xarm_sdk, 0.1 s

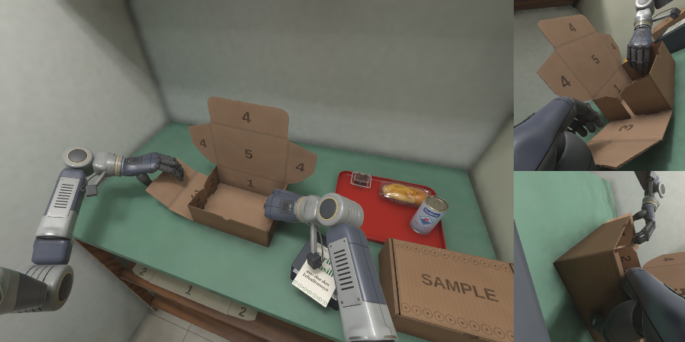R 578 15 853, 50 26 -83, -32 94 10, 1, tips 15 40 123, 20 57 124, 4 55 126, -12 55 122, -27 56 109. L 499 346 892, 34 -35 -87, -60 63 -49, 55, tips 15 -11 124, 21 -81 126, 4 -82 125, -13 -82 122, -27 -84 109. Base. Camera 216 -168 1411, 60 41 -69, 51 -86 -6
right.set_servo_cartesian([578.4, 14.6, 853.2, 173.0, 33.5, -165.1])
right.set_gripper_position(6)
right.move_thumb(14.8, 40.5, 123.1)
right.move_index(20.1, 56.9, 124.3)
right.move_middle(4.4, 55.4, 125.7)
right.move_ring(-12.2, 54.6, 121.5)
right.move_little(-27.4, 55.5, 109.0)
left.set_servo_cartesian([499.1, 345.6, 891.9, -150.6, 0.1, -136.2])
left.set_gripper_position(487)
left.move_thumb(14.9, -11.4, 124.2)
left.move_index(21.1, -81.1, 125.6)
left.move_middle(3.7, -81.7, 125.2)
left.move_ring(-12.7, -81.8, 121.7)
left.move_little(-27.5, -83.9, 109.0)
base.move(0.0, 0.0, 0.0)

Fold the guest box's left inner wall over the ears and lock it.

right.set_servo_cartesian([577.8, 15.9, 851.8, 176.0, 33.0, -163.5])
right.set_gripper_position(0)
right.move_thumb(14.6, 59.0, 115.1)
right.move_index(20.2, 47.2, 120.4)
right.move_middle(4.1, 48.8, 122.6)
right.move_ring(-11.9, 52.0, 120.5)
right.move_little(-27.1, 54.7, 108.9)
left.set_servo_cartesian([504.6, 319.5, 921.3, -151.9, -0.1, -136.2])
left.set_gripper_position(479)
left.move_thumb(14.9, -11.4, 124.1)
left.move_index(21.1, -81.2, 125.6)
left.move_middle(3.8, -81.2, 125.1)
left.move_ring(-12.8, -81.9, 121.7)
left.move_little(-27.4, -83.6, 108.9)
